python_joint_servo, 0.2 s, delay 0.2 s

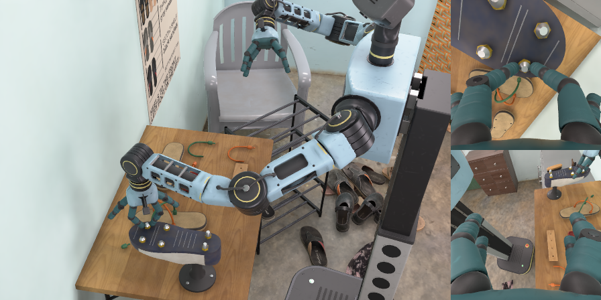R joints 48 51 -34 108 -55 88 -135, 390 -101 418, -30 80 -51, 95 24 -19, 112, tips 19 -66 131, 19 66 131, -19 66 131, -19 -66 131. L joints 54 43 -44 60 -122 92 42, 565 403 184, 0 1 -100, 81 59 1, 13, tips 19 13 133, 19 -16 132, -19 -92 115, -19 92 115. Torso joints 866. Base. Camera -14 1266 1341, 27 -70 -66, -93 -37 0
right.servo_j([0.839, 0.888, -0.602, 1.890, -0.967, 1.533, -2.357])
right.gripper.move(0.112)
right.move_thumb(0.019, -0.066, 0.131)
right.move_index(0.019, 0.066, 0.131)
right.move_middle(-0.019, 0.066, 0.131)
right.move_ring(-0.019, -0.066, 0.131)
left.servo_j([0.948, 0.754, -0.777, 1.053, -2.125, 1.614, 0.736])
left.gripper.move(0.013)
left.move_thumb(0.019, 0.013, 0.133)
left.move_index(0.019, -0.016, 0.132)
left.move_middle(-0.019, -0.092, 0.115)
left.move_ring(-0.019, 0.092, 0.115)
torso.move(0.866)
base.move(0.000, 0.000, 0.000)

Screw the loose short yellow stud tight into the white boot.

right.servo_j([0.840, 0.888, -0.602, 1.892, -0.967, 1.532, -2.355])
left.servo_j([0.918, 0.860, -0.849, 1.194, -2.019, 1.590, -0.343])
left.gripper.move(0.000)
left.move_thumb(0.018, 0.004, 0.130)
left.move_index(0.019, -0.009, 0.130)
left.move_ring(-0.019, 0.091, 0.116)
base.move(0.000, 0.000, 0.001)
